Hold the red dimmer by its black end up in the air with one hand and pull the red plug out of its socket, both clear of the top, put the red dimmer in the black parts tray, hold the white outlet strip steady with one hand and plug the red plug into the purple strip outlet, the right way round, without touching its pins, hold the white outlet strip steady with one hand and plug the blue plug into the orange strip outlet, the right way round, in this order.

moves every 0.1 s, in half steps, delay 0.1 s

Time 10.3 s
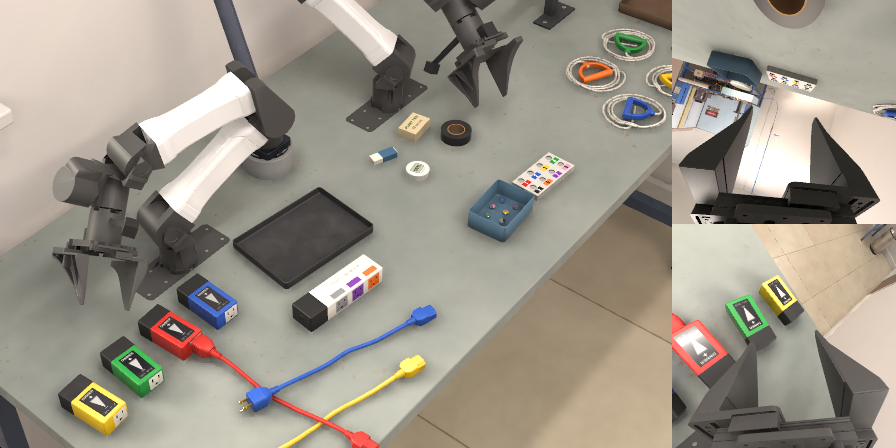C543 R407818541486567427420449468075 L573819677546555430577514562075

hold
R504502500504494504500
R510504500508484510500
R518506503513470521500
R528506503517454531500
R538500503520438541500
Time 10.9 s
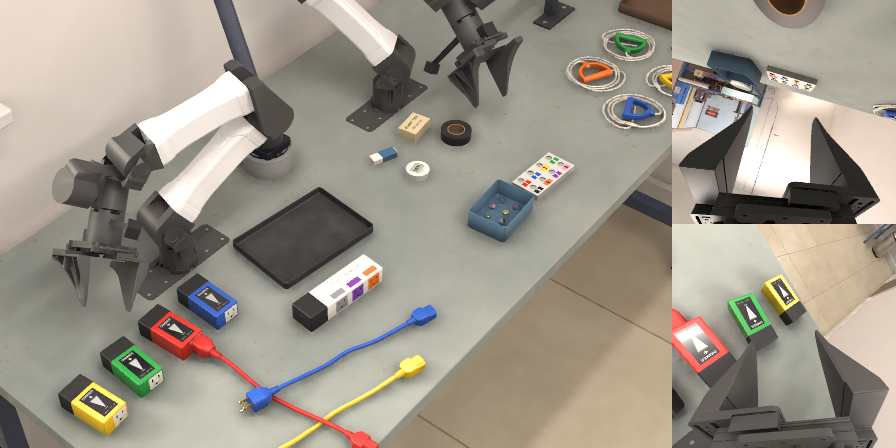C543 R408819541488568428423448463075 L573819677546555430577514562075

R546492502520422551496
R552490500520408557500
R554492502520400559500
R552496504518394561500
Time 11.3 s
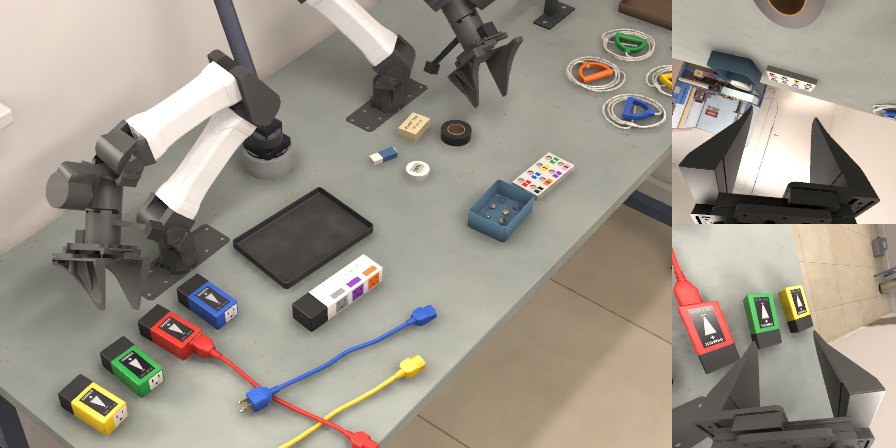C543 R414818540497572431448440439071 L573819677546555430577514562075

R550498508516390561500
R546500510514388561500
R542502512512386560496
R534502513508386558500
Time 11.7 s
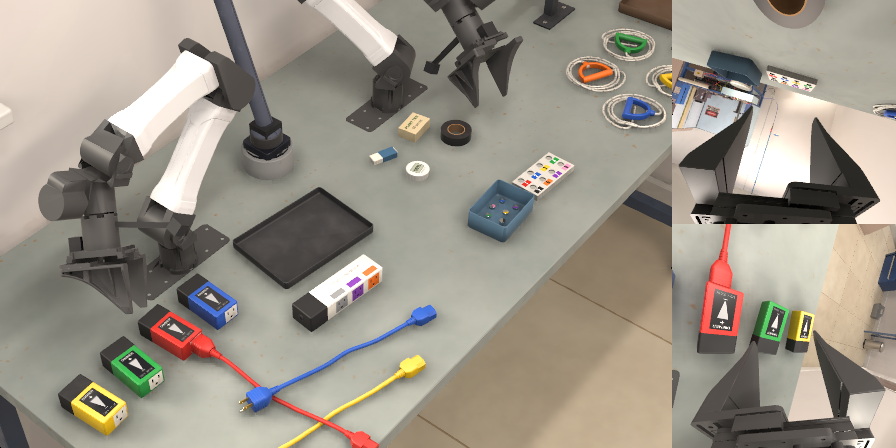C543 R421818539510578438495438422071 L573819677546555430577514562075

R528502513504384556500
R522502511502384554500
R518504509500382552500
R516504505498380550500
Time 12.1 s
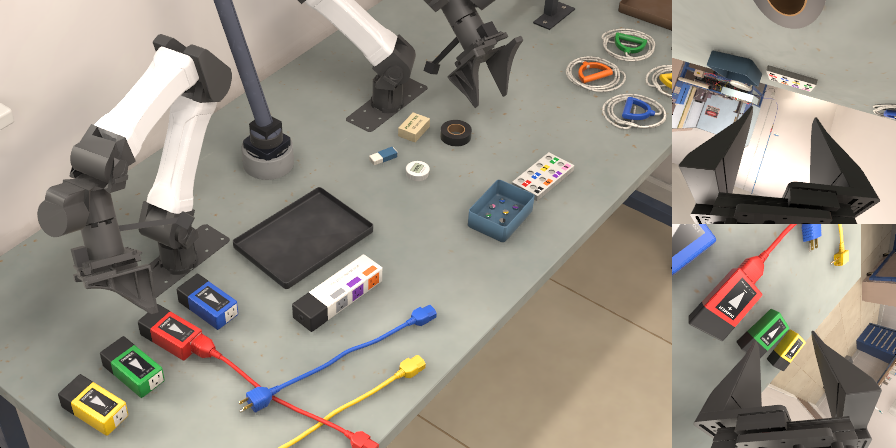C543 R426818540521582447544444430067 L573819677546555430577514562075

R514502501496380548496
R512502496492378546500
R510502490490378544500
R509504486490378540500
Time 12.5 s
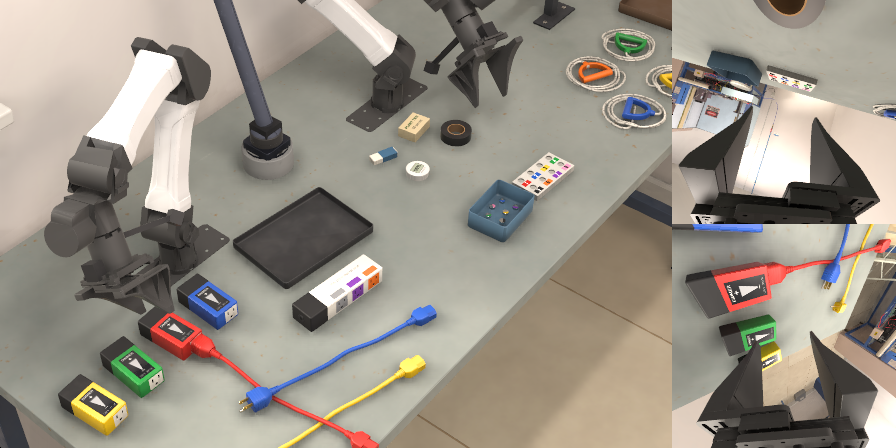C543 R429818539529586459581455463063 L573819677546555430577514562075

R507506482489378538500
R509506476489376536500
R511504472487376534496
R515504467487374530500
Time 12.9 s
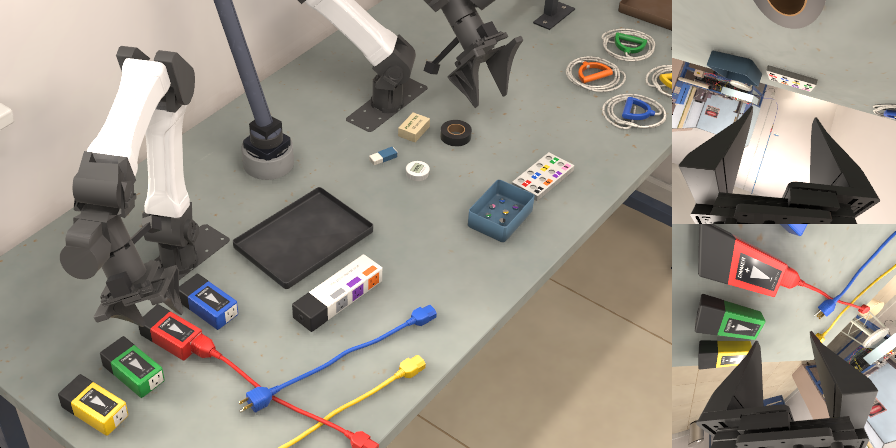C543 R431819536534589471594468510061 L573819677546555430577514562075

R517504463485374527500
R524506461485374525500
R532510459485372521500
R538512457485372519500
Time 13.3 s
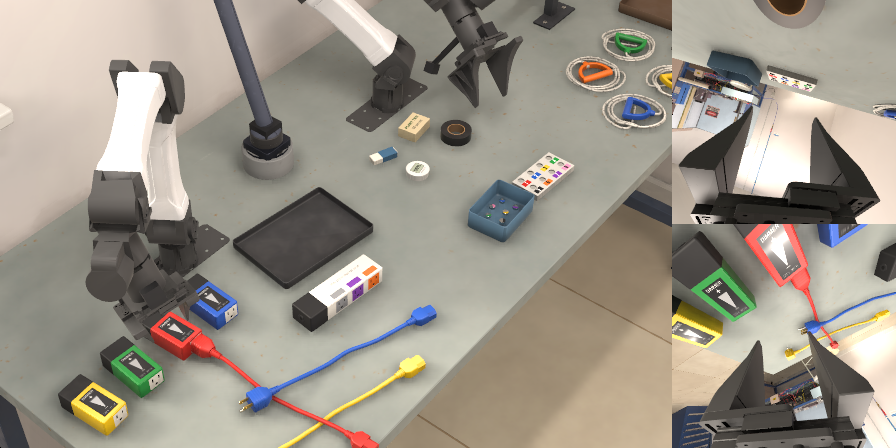C543 R435819530536592484579479557059 L573819677546555430577514562075

R544516454485372517496
R550518450485372513500
R556520448486372511500
R566522450488372510500
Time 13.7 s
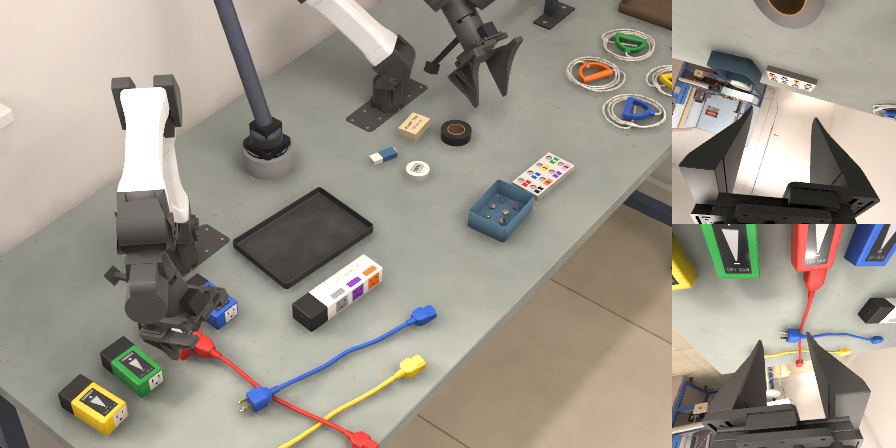C543 R441821524535594497541488591055 L573819677546555430577514562075

R574522453488372506500
R582524459488376504500
R583526463490382502497
R581530467490394502500
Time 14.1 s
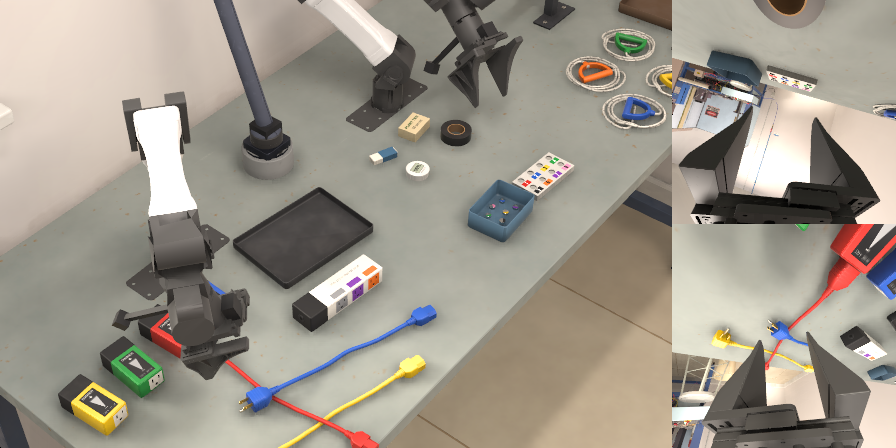C543 R451824518531595509490493599055 L573819677546555430577514562075

R577534471490410500500
R563544482494430500500
R546554496498448500500
R530554503500466502500
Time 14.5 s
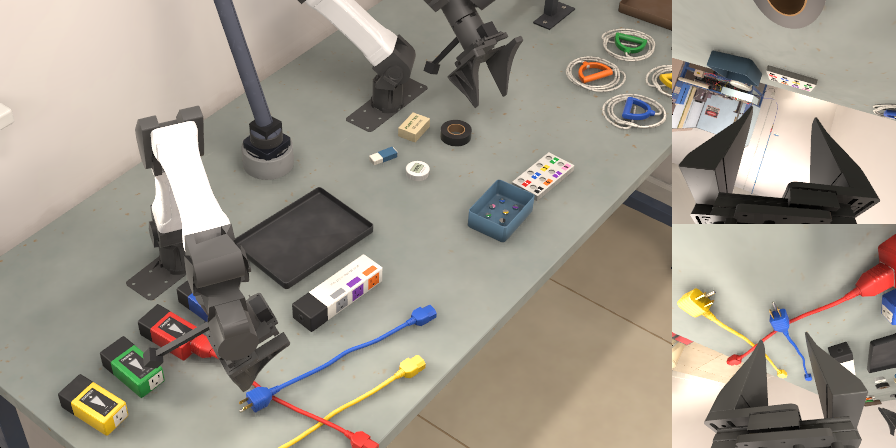C543 R462828515526595518454496589052 L573819677546555430577514562075

R518550507502482502500
R508544508
R502536508
hold
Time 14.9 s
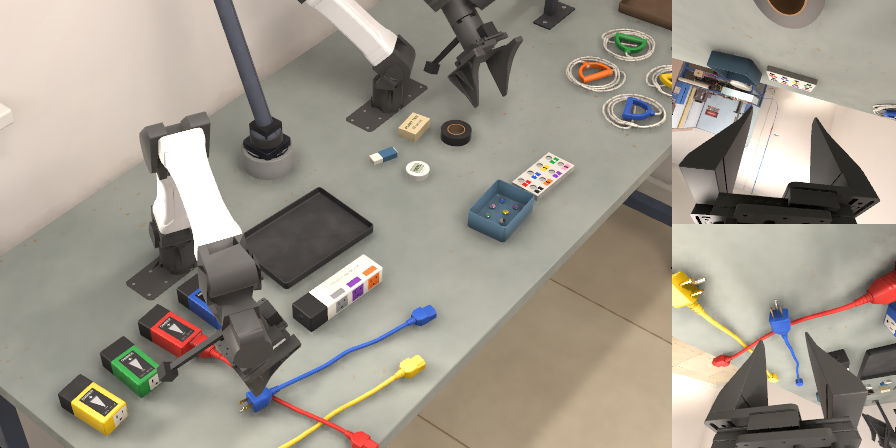C543 R464833516525595520446496584052 L573819677546555430577514562075

hold
R502520502
R504530504
R508540504
R512554504
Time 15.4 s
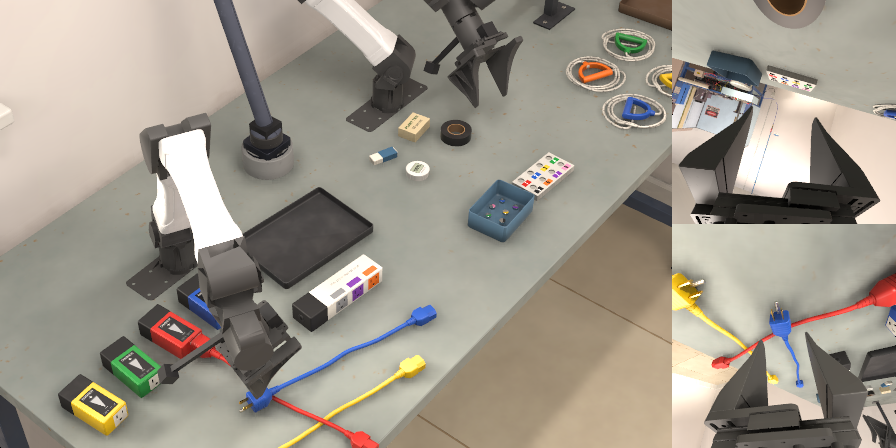C543 R464834516525595520446497584052 L573819677546555430577514562075

R516564505
R516570505
R514568505502500502494
R512560504
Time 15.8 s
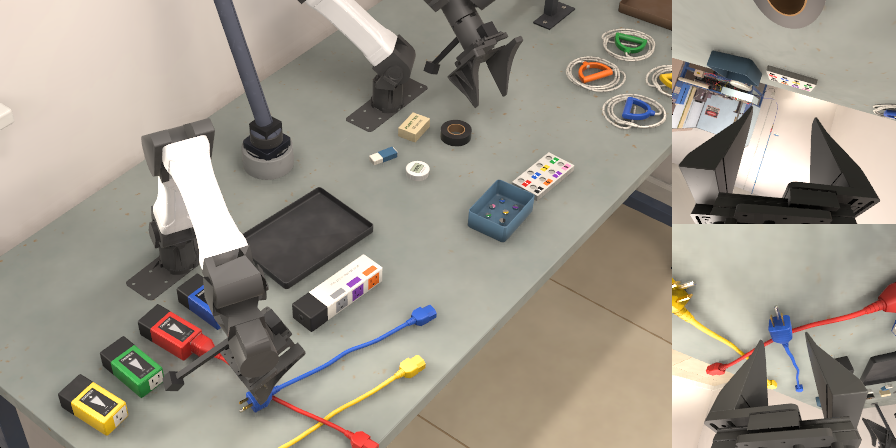C543 R466839516524595521445496583052 L573819677546555430577514562075

R510550502500500502500
R510540500
hold
R506524500
